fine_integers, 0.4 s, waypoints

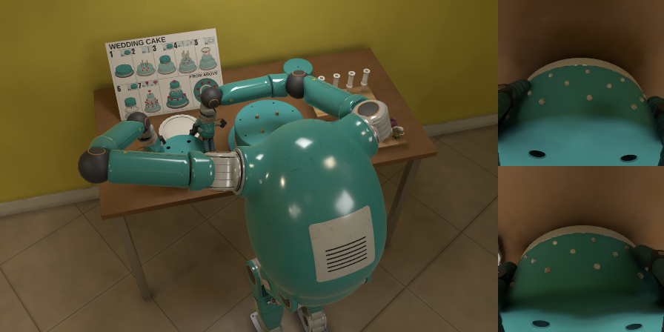R 428 212 776, -6 28 -96, -98 -19 1, 121, tips 0 -71 145, 12 58 147, -12 77 144. L 411 338 780, 1 -26 -96, 100 6 -1, 121, tips 0 73 145, 12 -55 147, -12 -75 144. Base. Camera -763 486 2104, 61 -24 -76, -37 -93 0
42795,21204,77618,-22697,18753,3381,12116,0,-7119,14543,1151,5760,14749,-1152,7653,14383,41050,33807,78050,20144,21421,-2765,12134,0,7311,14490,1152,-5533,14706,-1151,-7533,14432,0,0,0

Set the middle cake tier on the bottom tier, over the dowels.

42350,21973,83237,-22495,18844,3538,10586,0,-4520,15012,1151,4195,14861,-1152,5101,15110,41175,32500,83392,20301,21094,-2742,10687,0,4599,15013,1152,-3921,14801,-1151,-5076,15085,7,-1,0
